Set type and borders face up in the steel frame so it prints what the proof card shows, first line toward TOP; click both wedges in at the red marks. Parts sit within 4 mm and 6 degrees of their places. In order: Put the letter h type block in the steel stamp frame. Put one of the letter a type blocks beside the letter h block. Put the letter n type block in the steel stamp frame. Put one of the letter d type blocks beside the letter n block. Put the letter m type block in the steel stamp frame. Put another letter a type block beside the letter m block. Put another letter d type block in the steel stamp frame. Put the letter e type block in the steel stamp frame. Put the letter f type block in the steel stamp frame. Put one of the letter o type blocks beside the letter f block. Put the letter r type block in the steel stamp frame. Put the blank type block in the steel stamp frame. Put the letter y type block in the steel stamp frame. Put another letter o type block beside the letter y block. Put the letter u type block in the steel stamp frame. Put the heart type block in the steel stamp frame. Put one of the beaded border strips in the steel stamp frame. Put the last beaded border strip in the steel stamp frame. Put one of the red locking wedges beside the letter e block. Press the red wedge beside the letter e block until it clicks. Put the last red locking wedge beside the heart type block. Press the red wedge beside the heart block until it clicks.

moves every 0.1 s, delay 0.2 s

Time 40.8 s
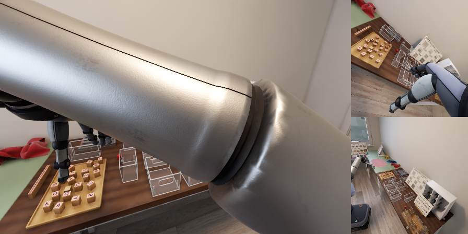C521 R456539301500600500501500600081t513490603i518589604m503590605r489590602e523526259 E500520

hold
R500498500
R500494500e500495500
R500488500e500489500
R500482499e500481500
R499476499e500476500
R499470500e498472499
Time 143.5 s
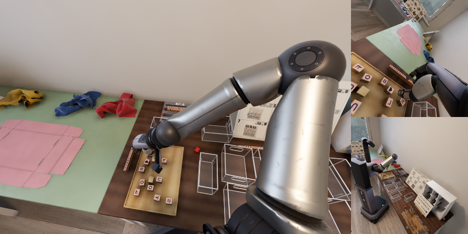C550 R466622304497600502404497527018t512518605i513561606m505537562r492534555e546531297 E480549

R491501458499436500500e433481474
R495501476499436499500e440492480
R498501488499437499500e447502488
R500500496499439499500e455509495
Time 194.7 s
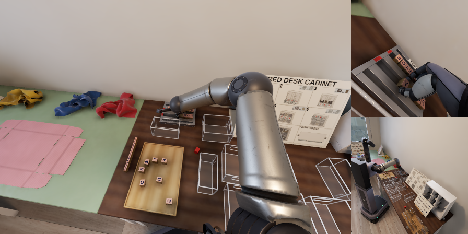C550 R500644376501600503516497599010t513522604i513553606m505538553r491536547e538553311 E480549

R499479498t500496500i500504500
R498463495t500496500i500505500m500499504r500499503
R496450490t500499500m500499506r500498505
R491446478500499500500m500499506r500499506
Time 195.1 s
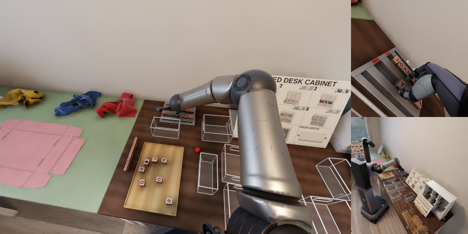C550 R500641376501600503516497599016t513519604i513557606m505538553r491536547e539551310 E480549

R484452463500497500500m500500505r500499505
R477467446500496500500m500500504
R472482433500496500500i499500499r500500502
R469493425500495500500
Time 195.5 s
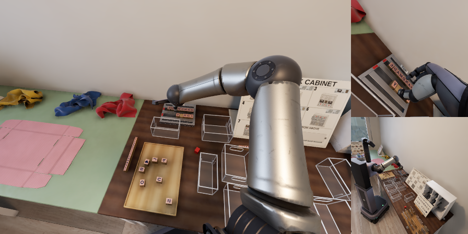C550 R497625369501600504515496599017t513518604i513560606m505536560r492534554e542541305 E480549

R468498422499495500500
R468500421499495500500e484485491
R468500421499495500500e479487493
R467500421500495500500
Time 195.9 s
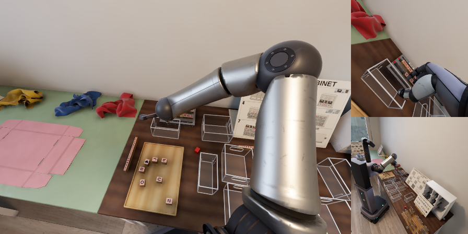C550 R488622346500600504510496599017t513519604i513560605m505536562r491534555e541533300 E480549

R467500421500495500500
R467500421500495500500
R468500422499495499500
R469501425499495499500
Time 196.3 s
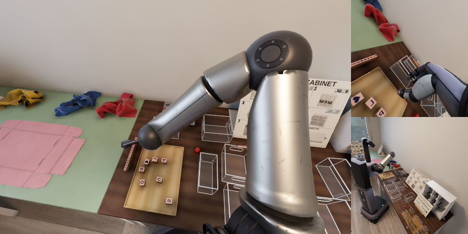C550 R477622321500600504504496600017t513519604i512560605m505536562r491534555e533529298 E480549

R472503430499495500500
R477510443499496500500
R483518457499497500500
R490531475
